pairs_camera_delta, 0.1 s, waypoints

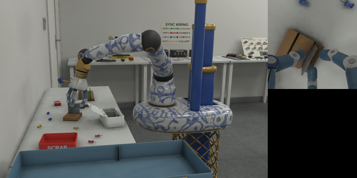R -296 83 1398, -27 94 18, 11 -16 98, 28, tips 0 -22 146, 19 11 147, -19 11 146. Base. Camera 451, 1 -97 -22

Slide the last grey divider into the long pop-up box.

position x=+0 y=+7 z=+1 rotation rx=-0.2 ry=-0.1 rz=+0.1 grip=-1 thumb thumb_x=+0 thumb_y=+0 thumb_z=+0 index index_x=+0 index_y=+0 index_z=+0 middle middle_x=+0 middle_y=+0 middle_z=+0 | base forward=+0 left=+0 turn_left=+0.0
